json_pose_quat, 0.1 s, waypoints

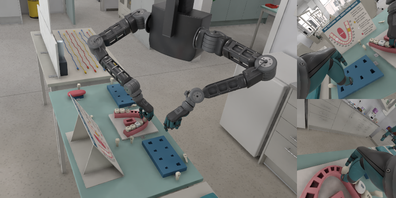R 319 45 66, 1 -3 -100, -21 98 -3, 19, tips 15 23 124, 15 71 125, 6 43 73, -10 40 65. L 413 272 172, 0 1 -100, -87 49 0, 28, tips 15 -17 124, 15 -77 125, 6 -43 74, -10 -40 66. Base. Camera 1443 750 1082, -71 -44 -55, -58 81 9
{"right": {"position": [0.319, 0.045, 0.066], "rotation": [0.001, -0.103, 0.995, -0.016], "gripper": 0.019, "thumb": [0.015, 0.023, 0.124], "index": [0.015, 0.071, 0.125], "middle": [0.006, 0.043, 0.073], "ring": [-0.010, 0.040, 0.065]}, "left": {"position": [0.413, 0.272, 0.172], "rotation": [0.003, -0.505, 0.863, 0.001], "gripper": 0.028, "thumb": [0.015, -0.017, 0.124], "index": [0.015, -0.077, 0.125], "middle": [0.006, -0.043, 0.074], "ring": [-0.010, -0.040, 0.066]}, "base": [0.000, 0.000, 0.000]}

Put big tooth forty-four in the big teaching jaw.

{"right": {"position": [0.319, 0.023, 0.105], "gripper": 0.027, "thumb": [0.015, 0.017, 0.124], "index": [0.015, 0.077, 0.125], "middle": [0.006, 0.043, 0.074]}, "left": {"position": [0.414, 0.273, 0.172], "index": [0.015, -0.076, 0.125], "ring": [-0.010, -0.041, 0.065]}}
